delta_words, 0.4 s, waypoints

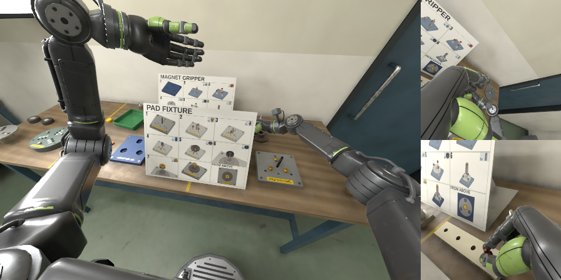R 168 462 524, -73 68 -11, -15 1 99, 0, tips 14 34 125, 17 51 125, 6 44 66, -9 40 58, -21 40 53. L -32 55 387, 99 7 -8, -4 -42 -91, 96, tips 15 12 123, 21 -106 124, 4 -106 125, -13 -107 122, -28 -104 102. Base. Head 10 44. Camera 1430, 0 69 72, 100 0 0

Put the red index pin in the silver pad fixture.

R right 40 up 33 near 88 cw 17 open 1t503511497i501495498m500501496r499502498l500502498 L right 1 near 1 tipaway 0 B500500500
